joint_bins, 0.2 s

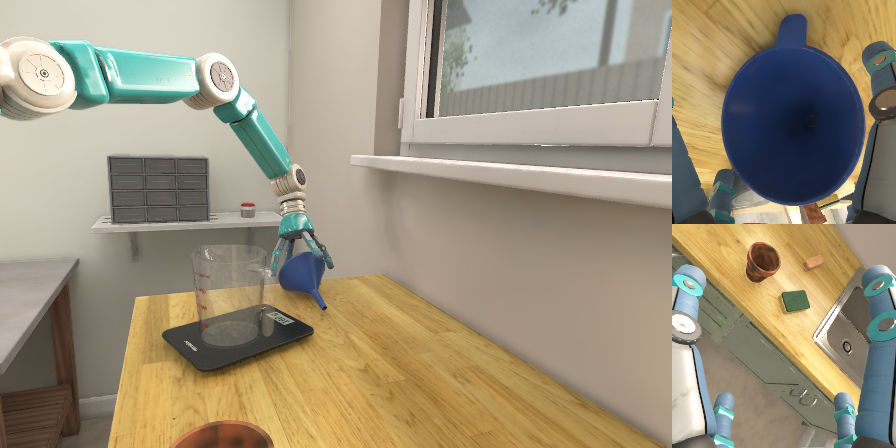R joints 43 35 -13 135 74 -90 108, 379 -94 348, 32 72 -61, 88 -47 -11, 126, tips 0 -73 123, 72 0 123, 0 72 123, -72 0 123. L joints 8 103 -87 64 16 52 -36, 159 751 64, 37 -21 -90, 48 88 -1, 126, tips 0 72 123, 96 0 108, 0 -73 123, -95 0 110. Torso joints 608. Camera 691 -4 343, -50 85 -18, 86 51 3

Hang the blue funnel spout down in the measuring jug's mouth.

128 128 128 128 128 128 128 255 128 128 128 128 128 128 128 128 128 128 128 128 128 127 128 127 127 128 129 255 128 127 128 128 128 128 128 128 128 128 128 128 128
